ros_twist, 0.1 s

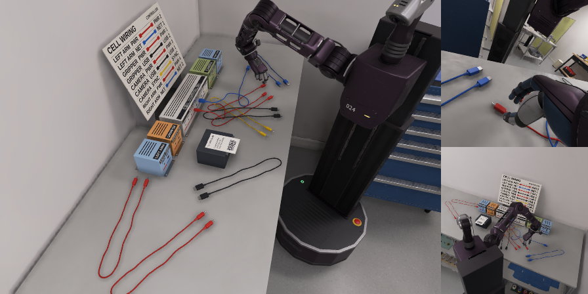R 53 -503 49, -19 2 -98, 10 100 0, 25, tips 12 20 105, 20 58 106, 5 59 106, -8 33 55, -18 33 50. Base. Camera 993 237 831, -45 -51 -73, -74 67 0

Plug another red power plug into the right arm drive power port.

twist: {linear: {x: -0.021, y: 0.004, z: -0.068}, angular: {x: -0.03, y: 0.03, z: 0.02}}
gripper: {position: 0.025}
thumb: {thumb_x: 0.000, thumb_y: 0.000, thumb_z: 0.000}
index: {index_x: 0.000, index_y: 0.000, index_z: 0.000}
middle: {middle_x: 0.000, middle_y: 0.000, middle_z: 0.000}
ring: {ring_x: 0.000, ring_y: 0.000, ring_z: 0.000}
little: {little_x: 0.000, little_y: 0.000, little_z: 0.000}
cmd_vel: {linear: {x: 0.000, y: 0.000}, angular: {z: 0.00}}
